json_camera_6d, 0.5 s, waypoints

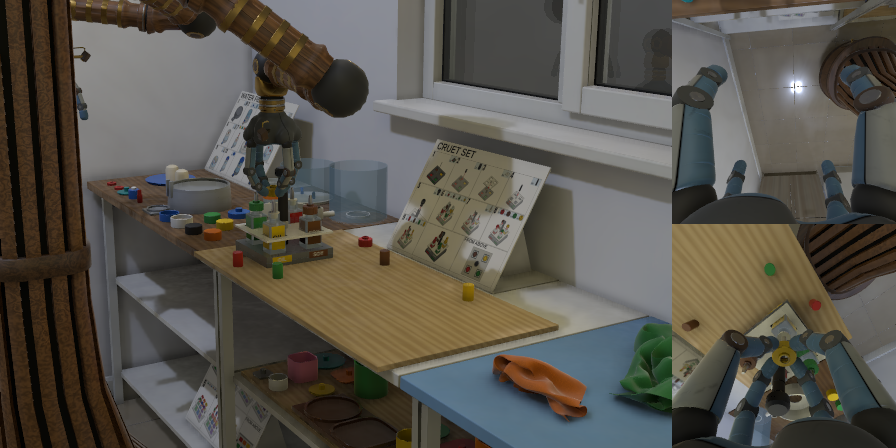R -145 -83 2336, 0 97 25, -61 -20 77, 29, tips 0 -24 178, 25 0 177, 0 25 178, -24 0 177. L -771 -300 2698, 0 97 25, 94 9 -32, 195, tips 0 110 179, 110 0 179, 0 -110 179, -110 0 179. Base. Camera 698, 0 -97 -25
{"right": {"position": [-0.145, -0.083, 2.336], "rotation": [-0.795, 0.153, -0.587, -0.606, -0.198, 0.770], "gripper": 0.029, "thumb": [0.000, -0.024, 0.178], "index": [0.025, 0.000, 0.177], "middle": [0.000, 0.025, 0.178], "ring": [-0.024, 0.000, 0.177]}, "left": {"position": [-0.771, -0.300, 2.698], "rotation": [0.328, -0.240, 0.914, 0.945, 0.085, -0.317], "gripper": 0.195, "thumb": [0.000, 0.110, 0.179], "index": [0.110, 0.000, 0.179], "middle": [0.000, -0.110, 0.179], "ring": [-0.110, 0.000, 0.179]}, "base": [0.000, 0.000, 0.000]}

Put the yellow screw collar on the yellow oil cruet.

{"right": {"position": [-0.145, -0.078, 2.338], "rotation": [-0.795, 0.155, -0.586, -0.607, -0.198, 0.770], "gripper": 0.014, "thumb": [0.000, -0.016, 0.174], "index": [0.015, 0.000, 0.173], "middle": [0.000, 0.015, 0.173], "ring": [-0.014, 0.000, 0.172]}, "left": {"position": [-0.771, -0.300, 2.699], "rotation": [0.328, -0.240, 0.914, 0.945, 0.085, -0.317], "gripper": 0.195, "thumb": [0.000, 0.110, 0.179], "index": [0.110, 0.000, 0.179], "middle": [0.000, -0.110, 0.179], "ring": [-0.110, 0.000, 0.179]}, "base": [0.000, 0.000, 0.000]}
